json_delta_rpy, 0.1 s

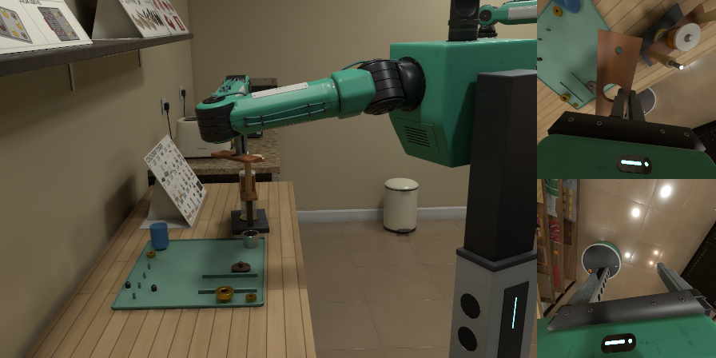R 375 -445 1349, 0 0 -100, 0 -100 0, 110. L 527 431 1161, -3 -1 -100, 32 -95 0, 9. Camera -974 1066 1555, 86 -42 -29, -44 -90 -3

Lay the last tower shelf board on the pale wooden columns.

{"right": {"position": {"x": -0.1, "y": -0.4, "z": -0.1}}, "left": {"position": {"x": 15.1, "y": -22.0, "z": 7.0}, "rotation": {"roll": -0.1, "pitch": -0.1, "yaw": -6.1}, "grip": 0.00}}
